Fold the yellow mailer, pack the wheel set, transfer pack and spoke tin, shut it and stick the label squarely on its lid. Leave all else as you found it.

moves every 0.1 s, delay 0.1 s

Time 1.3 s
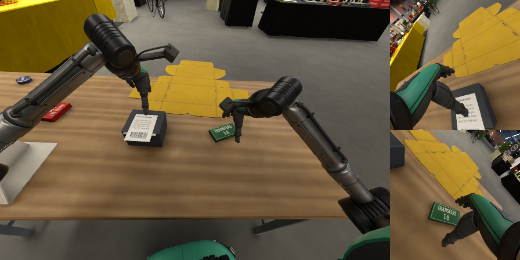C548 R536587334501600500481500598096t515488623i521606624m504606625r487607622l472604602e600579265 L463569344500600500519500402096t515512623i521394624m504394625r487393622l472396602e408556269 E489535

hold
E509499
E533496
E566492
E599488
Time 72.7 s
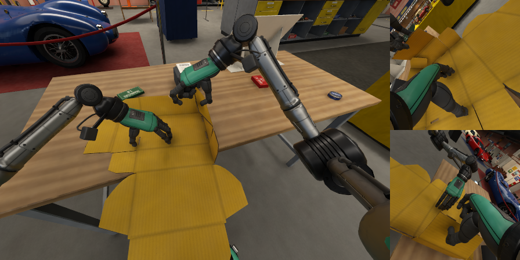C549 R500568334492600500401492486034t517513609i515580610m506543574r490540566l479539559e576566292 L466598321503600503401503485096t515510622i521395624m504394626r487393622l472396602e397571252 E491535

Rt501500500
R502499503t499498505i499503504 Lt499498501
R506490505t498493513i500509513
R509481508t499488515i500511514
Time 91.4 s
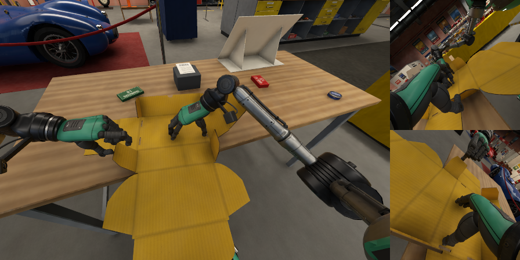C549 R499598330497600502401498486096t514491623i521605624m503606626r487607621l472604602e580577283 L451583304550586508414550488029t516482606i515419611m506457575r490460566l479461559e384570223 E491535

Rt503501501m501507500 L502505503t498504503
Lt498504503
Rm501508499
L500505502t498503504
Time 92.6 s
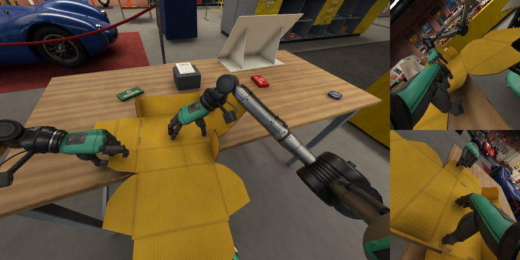C549 R498598329498600502401498486096t516491623i521605624m504606625r487607621l472604602e580576282 L445597303540591507410541485034t515487610i515419611m506457575r490460566l479461559e383570219 E491535

Rm499508500 L514487504499500503500
Rt501501500 L514476504499500505500
L520472504499500506500
L527475506499499506500
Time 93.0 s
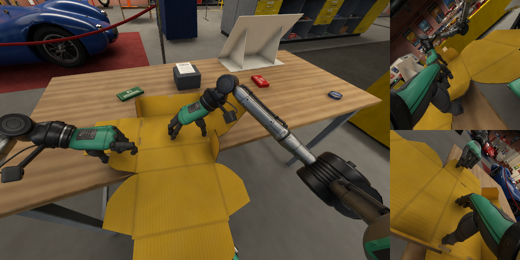C549 R498598329498600502401498486096t516491623i521605624m504606625r487607621l472604602e580576282 L451592304536593506408537485034t515487609i515419611m506457575r490460566l479461559e384570224 E491535

L535483507499500506500
L539492508499500506500
L538503508499500506500
L534512507499500505500
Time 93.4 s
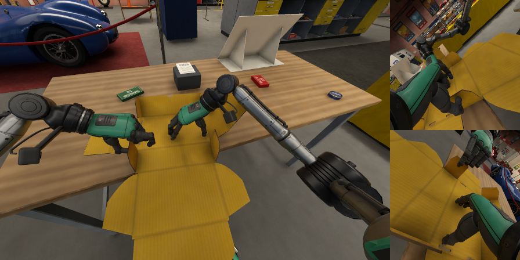C549 R498598329498600502401498486096t515491623i521605624m504606625r487607621l472604602e580576282 L465585306527596505405527484034t516487610i515419611m506457575r490460566l479461559e388571236 E491535

L530518506499500503500e515507518
L524520506500500502500
L513513504
L503505501500500500500
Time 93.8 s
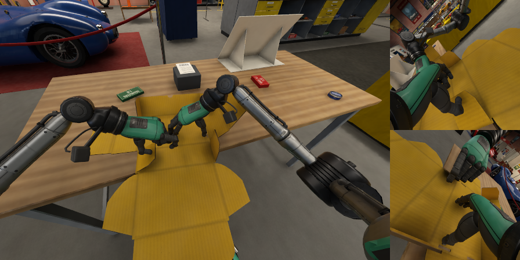C549 R498599329498600502401498486096t516491623i521605624m504606625r487607621l472604602e580576282 L478591308521598504404521484034t516487610i515419611m506457575r490460566l479461559e394575245 E491535

hold
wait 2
L499501502
Lt500500499
hold
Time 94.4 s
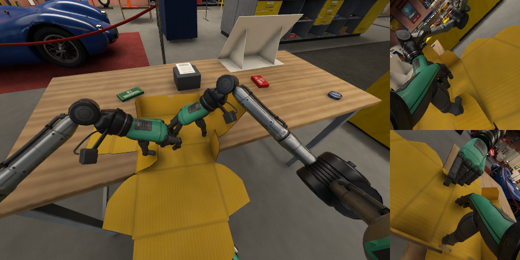C549 R498599329498600502401498486096t515491623i521605624m504607625r487607621l472604602e580576282 L479592309521598504403521484034t516487609i515419611m506457575r490460566l479461559e395575245 E491535

hold
Rm500508500
hold
Lt500500501
hold
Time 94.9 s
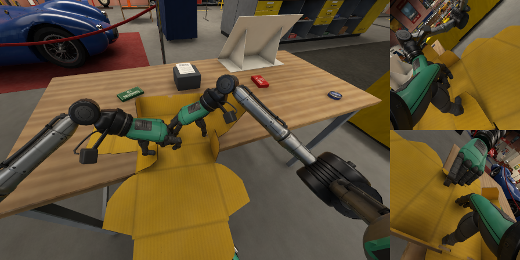C549 R498599330498600502401498486096t516491623i521605624m504607625r487607621l472604602e580576282 L479592309521598504403521484034t516487608i515419611m506457575r490460566l479461559e395575245 E491535

Lt499500501
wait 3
Lt501500500
hold
hold
Lt501501500
hold
Lt501501500
Lt501500500
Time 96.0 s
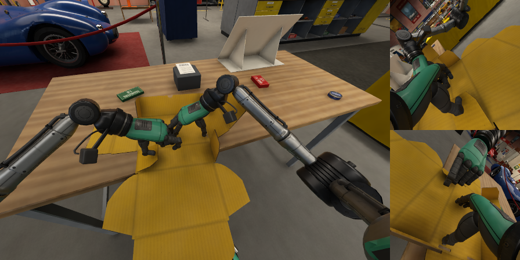C549 R498599330498600502401498486096t516491623i521605624m504607625r487607621l472604602e580576282 L479592309521598504403521484035t516487609i515419611m506457575r490460566l479461559e395575245 E491535

hold
Lt501500500
hold
Lt501500500
hold
L498499501
L487485500
L474470500
L467464504t499499500
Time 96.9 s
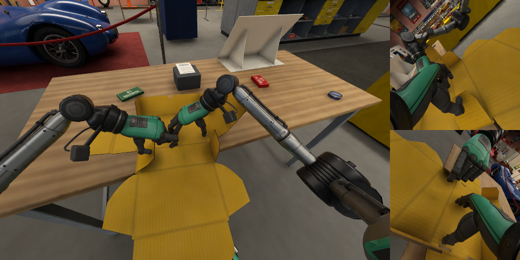C549 R498599329498600502401498486096t516491623i521605624m504607625r487607621l472604602e580576282 L476587308521598504404521484035t518487609i515419611m506457575r490460566l479461559e394574244 E491535

L465466510499500501500t498499500
Rt502501500 L460478516t498500500
L456490521499500501500
L453498523499500502500
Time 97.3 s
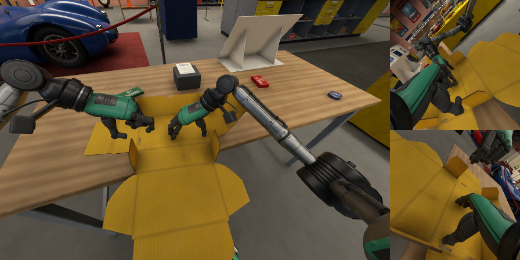C549 R498599330498600502401498486096t516491623i521605624m504607625r487607621l472604602e580576282 L457575314520598503403520484034t516487609i515419611m506457575r490460566l479461559e388566244 E491535

L453501523
L453506519500500502500
L453512513500500503500
L453519504499500504500
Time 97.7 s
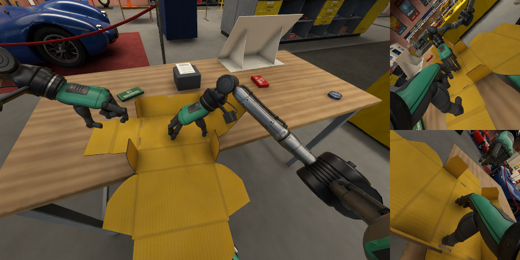C549 R498599329498600502401498486096t516491623i521605624m504607625r487607621l472604602e580576282 L440576321517598503403518484034t516487609i515419611m506457575r490460566l479461559e387564245 E491535

L455524496499500504500
L457528492499500504500
L461531492499500504500
L474534495
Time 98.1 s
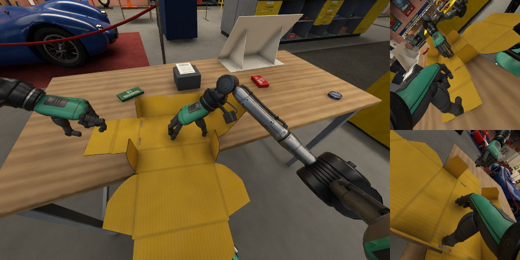C549 R498599330498600502401498486096t516491623i521605624m504606625r487607621l472604602e580576282 L421587319512599502402512484034t516487609i515419611m506457575r490460566l479461559e383562239 E491535

L490536499e499504492
Rm499508499 L498531501
L500522502
L500513501
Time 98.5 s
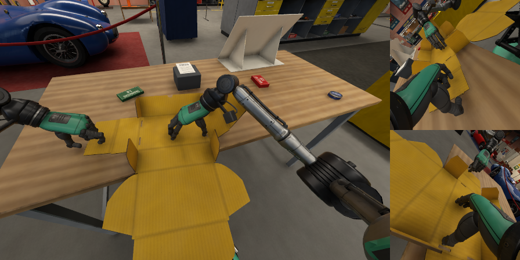C549 R498598329498600502401498486096t516491623i521605624m504607625r487607621l472604602e580576282 L416601317511599502402511484034t516487609i515419611m506457575r490460566l479461559e383564234 E491535

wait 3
Rm500507500
Lt500501502
hold
hold
L504503502
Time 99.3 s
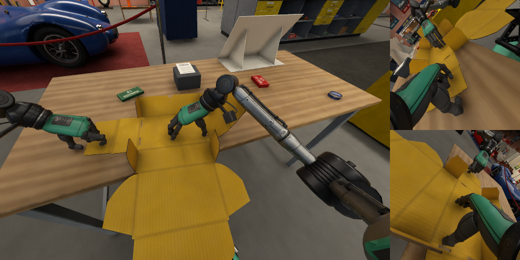C549 R498599330498600502401498486096t515491623i521605624m504607625r487607621l472604602e580576283 L416601318510599502402510484034t515486609i515419611m506457575r490460566l479461559e383564234 E491535

Rm501507501 L508502503
L511502503
L511501503
Rt503502500 L510501503
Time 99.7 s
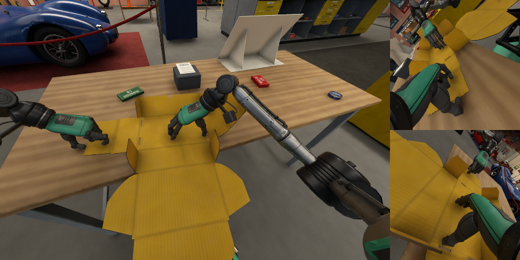C549 R498598330498600502401498486096t516491623i521605624m504606625r487607621l472604602e580576282 L418601318510600502402510484035t515488610i515419611m506457575r490460566l479461559e383565235 E491535

L510502503
L509499502500500496500t500495499
Rm500509500 L508494502501500493500t500493498
Rt501502501 L507490502501500490500t500491497
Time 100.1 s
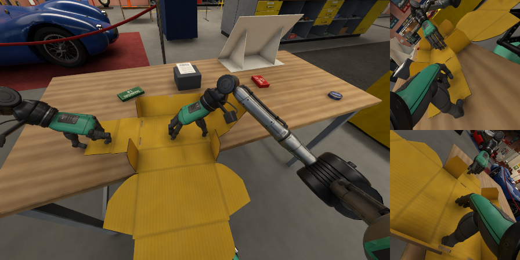C549 R499598330497600502401498486096t517491622i521605624m504605626r487607621l472604602e581577282 L420600318511599503402511483040t515493612i515419611m506457575r490460566l479461559e384565236 E491535

L507487502501500487500t500489496
Rm500509499 L509485502502501485500t501488495
L510484502503501483500t501487494
L511483502502501484500t500488494
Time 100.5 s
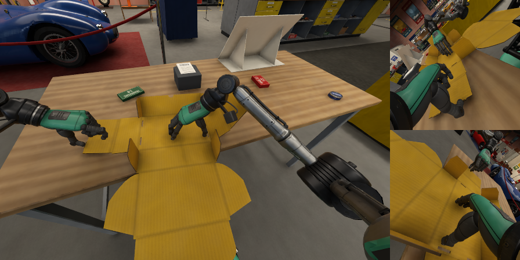C549 R499599329497600501401498486096t517489622i521605624m504609625r487607621l472604602e581577282 L421594319526596505405527484039t517491612i515419611m506457575r490460566l479461559e385566235 E491535

Rm499503500 L513484502502501484500t499490495
Rt500504501m499502501 L516487503501501486500
Rm499501501 L517490504501500488500
Rm500500502 L519492504501500491500t499499500
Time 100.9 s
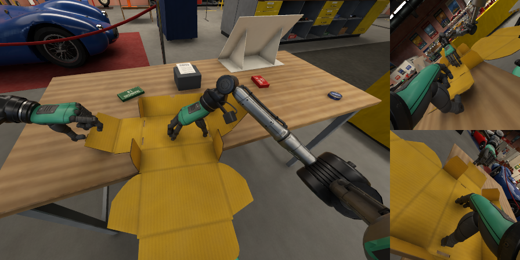C549 R499599329498600501401498486096t517488622i521606624m504611624r487607621l472604602e581577283 L425584319547588509413548486028t517480605i515419611m506457575r490460566l479461559e386569235 E491535

Rm500499502 L517494504500501493500t499502502
Rm500497502 L512499503t500504503
Rm500496502 L506503503t500504503
Rt500503500m500495502 Lt499505503
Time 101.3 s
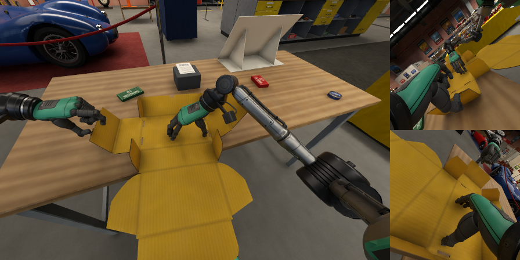C549 R498599329498600501401498486096t517489622i521606624m504612625r487607621l472604602e580576283 L429580320553584510417554486027t516480606i515419611m506457575r490460566l479461559e386570235 E491535

Rm500494502 Lt499506504
Rt500504501m500494502 Lt499506504
Rm500493502 Lt499507504
Rm501492502
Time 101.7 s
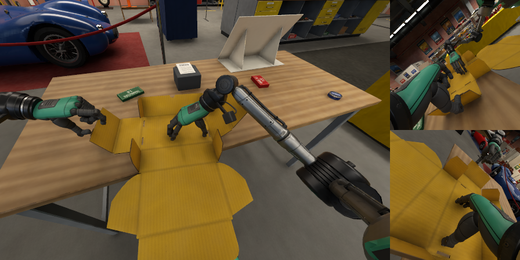C549 R498599329498600501401498486096t516488622i521606624m503610624r487607621l472604602e580577283 L429580320553584510417554486031t516484607i515419611m506457575r490460566l479461559e386569235 E491535

Lt499506504
Rt500505501m501492503
Rm501491503
Rt499504501 Lt498503504
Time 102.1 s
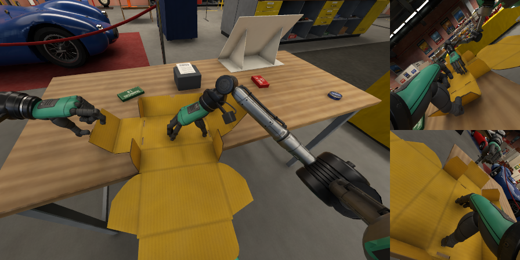C549 R498599329498600501401498486096t516488622i521606624m503610624r487607621l472604602e580577283 L429580320553585510417553486035t516487608i515419611m506457575r490460566l479461559e386569235 E491535

Rm501490503 L498509501499500501500
Rm501489503 L486510498498500504500
L479519496498500506500t499502503e494493494
R502513500m501488503 L478531497499500507500t500499500
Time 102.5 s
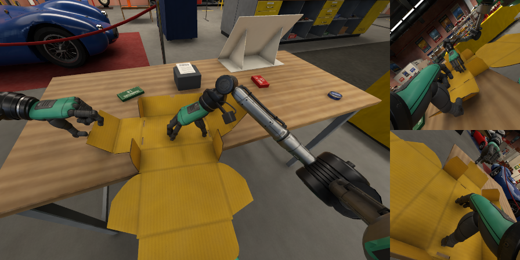C549 R498599329498600501401498486096t516488622i521606624m504609624r487607621l472604602e580577283 L426581319549587509415550485037t515490611i515419611m506457575r490460566l479461559e385568234 E491535

Rt498504500 L485535498499500507500t501497498
Rm501487503 L497533500499501505500
Rm501486504 L508522503t500498498
L515510504499500501500
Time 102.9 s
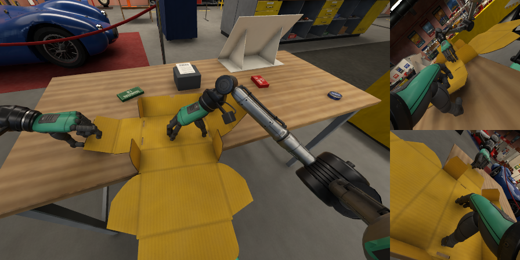C549 R498599329498600501401498486096t516489622i521606624m504610624r487607621l472604602e580577283 L420595317541591508410542485035t515488611i515419611m506457575r490460566l479461559e385569232 E491535

Rm501485504 L517495504
Rm501485503 L516480504500500498500
Rm501484503 L517468505
L521462507500500500500
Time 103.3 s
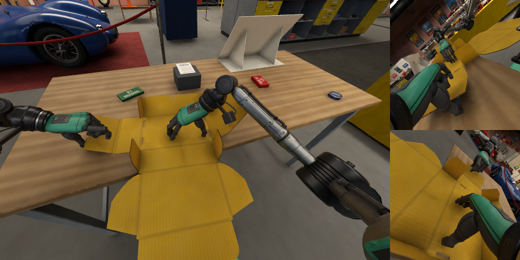C549 R498599329498600501401498486096t516490622i521606624m504609625r487607621l472604602e580577282 L426594319541591507410542485034t515487609i515419611m506457575r490460566l479461559e386570234 E491535

Rt498503501m501484503 L526461509499500503500e499490515
Rm501484503 L532463511499500506500e501488521
L536468512499500509500
Rm501484503 L541474514498500511500
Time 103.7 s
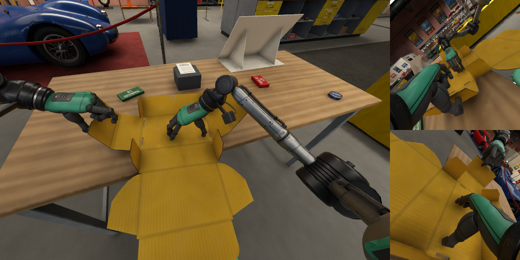C549 R498599329498600501401498486096t516489622i521606624m504608625r487607621l472604602e580577282 L438577322537593506409538485035t516487610i515419611m506457575r490460566l479461559e386566240 E491535

Rt498503500 L545481515498500513500
Rm501483502 L547487515498499513500
L548493516498499511500
L548498516498500510500t500499499
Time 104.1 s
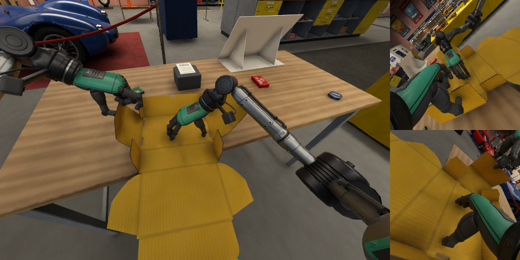C549 R498599329498600501401498486096t516489622i521606624m504608625r487607621l472604602e580577282 L456568327519598503403519483035t516487610i515419611m506457575r490460566l479461559e393561256 E491535

L538501513499500507500
Rm501482503 L518501507500500503500
L503501502t500499500
hold
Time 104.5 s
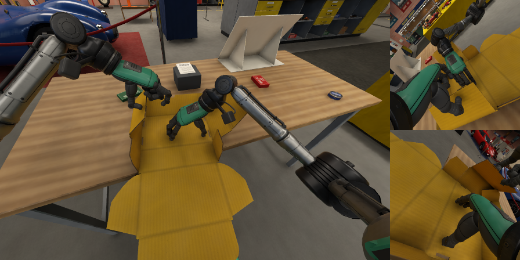C549 R497599329498600501401498486096t515490622i521606624m504608625r487607621l472604602e580577282 L470567331508600501402508483034t516487609i515419611m506457575r490460566l479461559e402559267 E491535

hold
Rm502481503 L501501502500500500500
hold
hold
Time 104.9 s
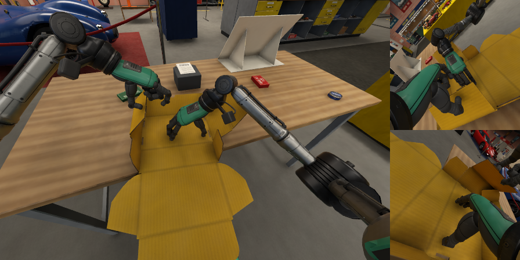C549 R498599329498600501401498486096t515490622i521606624m504608625r487607621l472604602e580577283 L470567331509600502402509483033t516486609i515419611m506457575r490460566l479461559e403559267 E491535

Lt499500500
hold
Rm501480503
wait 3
Rm501479503 Lt500501501
hold
hold
Lt501500500
hold
hold
Rm501478503 Lt501500500
hold
Rm501478502
Lt501500500
Lt502500499
hold
hold
